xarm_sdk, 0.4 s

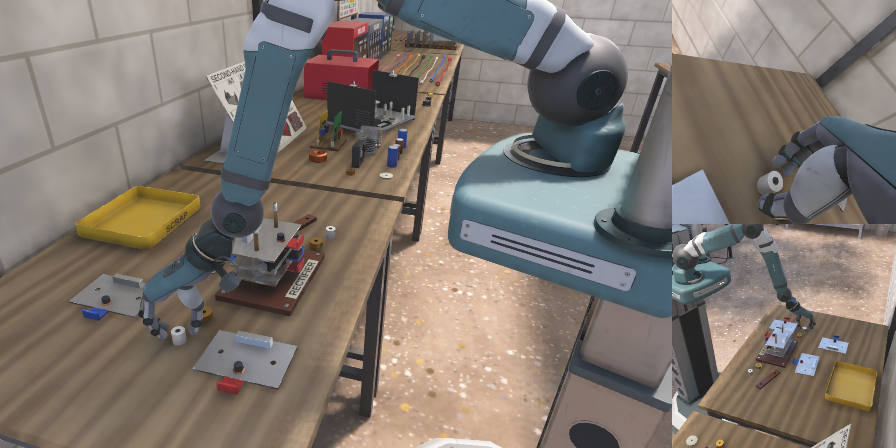R 504 347 27, 2 -3 -100, 77 64 0, 32, tips 16 23 125, 24 70 126, 6 71 125. Base. Camera -27 687 552, 48 -73 -49, -83 -56 2
arm.set_servo_cartesian([504.0, 347.3, 27.5, -179.9, 2.1, 129.5])
arm.set_gripper_position(287)
arm.move_thumb(15.6, 23.1, 124.8)
arm.move_index(23.7, 70.3, 125.5)
arm.move_middle(6.1, 70.6, 125.1)
base.move(0.0, 0.0, 0.0)

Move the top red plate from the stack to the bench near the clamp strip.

arm.set_servo_cartesian([508.4, 313.6, 83.5, -179.4, 2.2, 126.4])
arm.set_gripper_position(286)
arm.move_thumb(15.8, 22.3, 124.8)
arm.move_index(23.7, 70.4, 125.5)
arm.move_middle(6.1, 70.7, 125.1)
base.move(-0.1, 0.0, 0.0)
